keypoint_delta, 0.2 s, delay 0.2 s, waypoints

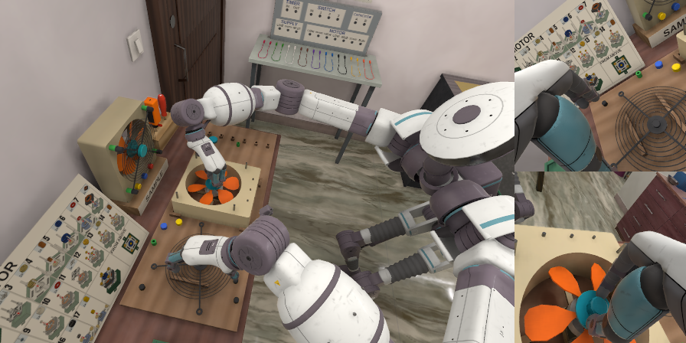R -70 767 631, 1 100 0, 61 0 -79, 13, tips 21 34 153, 23 81 155, 9 54 93. L -52 680 274, 0 100 0, 98 0 -18, 119, tips 22 14 152, 30 -130 154, 6 -130 154. Base. Camera 1697, 8 74 66, 99 -11 0

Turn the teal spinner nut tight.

R500499501508501489492501509t501508498i502489497m500500499 L500500499 B499500500
